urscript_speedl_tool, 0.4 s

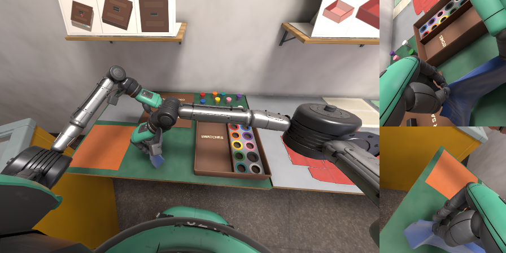R -163 427 231, -1 100 0, -100 -1 8, 0, tips 17 35 124, 24 49 125, 5 49 127, -13 47 122, -28 49 109. L -154 423 391, 0 100 0, -100 0 4, 0, tips 20 -51 120, 20 -61 125, 5 -38 120, -12 -48 122, -27 -51 109. Base. Head 8 46. Camera 560, -1 78 62, 100 1 0

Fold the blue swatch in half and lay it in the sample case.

speedl(in_tool([-0.004, -0.006, -0.052, 0.01, 0.00, 0.04]), a=5) # right
rq_move(255) # right
set_thumb([0.000, 0.000, 0.000]) # right
set_index([0.000, 0.000, 0.000]) # right
set_middle([0.000, 0.000, 0.000]) # right
set_ring([0.000, 0.000, 0.000]) # right
set_little([0.000, 0.000, 0.000]) # right
speedl(in_tool([-0.004, -0.013, -0.044, 0.00, 0.00, 0.03]), a=5) # left
rq_move(255) # left
set_thumb([0.000, 0.000, 0.000]) # left
set_index([0.000, 0.000, 0.000]) # left
set_middle([0.000, 0.000, 0.000]) # left
set_ring([0.000, 0.000, 0.000]) # left
set_little([0.000, 0.000, 0.000]) # left
set_base([0.000, 0.000, 0.000])
set_head([0.00, 0.00])
